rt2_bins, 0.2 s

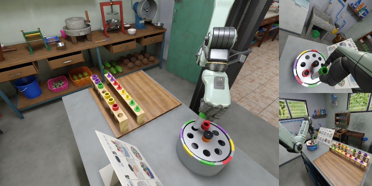R 455 378 241, 0 -15 -99, 47 87 -13, 16, tips 20 30 148, 21 78 150, 8 54 76, -13 52 67. Camera 840 594 648, -32 -69 -65, -90 43 0

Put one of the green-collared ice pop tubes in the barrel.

0 128 128 126 128 128 128 252 128 128 128 128 128 128 128 128 128 128 128 128
